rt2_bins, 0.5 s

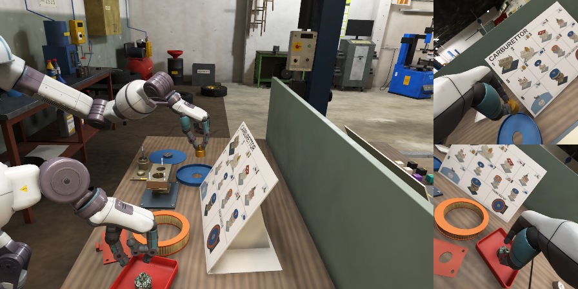R 718 -385 81, 0 0 -100, 99 15 0, 14, tips 21 34 153, 23 82 155, 8 55 93. L 853 95 169, 18 -3 -98, -96 19 -19, 0, tips 21 -45 153, 25 -73 154, 9 -56 79. Base. Camera 867 -919 578, 5 93 -38, 100 -4 3

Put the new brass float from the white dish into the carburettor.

0 128 128 128 128 128 128 226 128 128 128 128 128 128 128 128 128 58 66 146 128 128 128 255 128 128 128 128 128 128 128 128 128 128 128 128
